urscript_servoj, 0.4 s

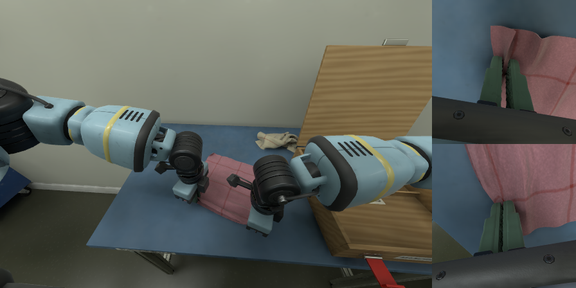R joints 124 29 -105 125 -94 77 24, 373 -91 15, 1 -1 -100, 95 -31 1, 2. L joints 132 26 -114 114 94 -68 -24, 431 92 15, 0 0 -100, 95 -32 0, 7. Torso joints 384. Base. Head 5 42. Camera 206 7 453, 74 6 -67, 9 -100 0
servoj([2.1621, 0.5101, -1.8399, 2.1851, -1.6405, 1.3504, 0.4207]) # right
rq_move(251) # right
servoj([2.3012, 0.4587, -1.9960, 1.9881, 1.6361, -1.1950, -0.4202]) # left
rq_move(239) # left
set_torso([0.384])
set_base([0.000, 0.000, 0.0000])
set_head([0.0860, 0.7319])

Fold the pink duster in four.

servoj([2.1748, 0.5145, -1.8272, 2.1863, -1.6206, 1.3623, 0.4150]) # right
rq_move(255) # right
servoj([2.3144, 0.4626, -1.9820, 1.9871, 1.6557, -1.2103, -0.4295]) # left
rq_move(246) # left
set_head([0.0843, 0.7316])
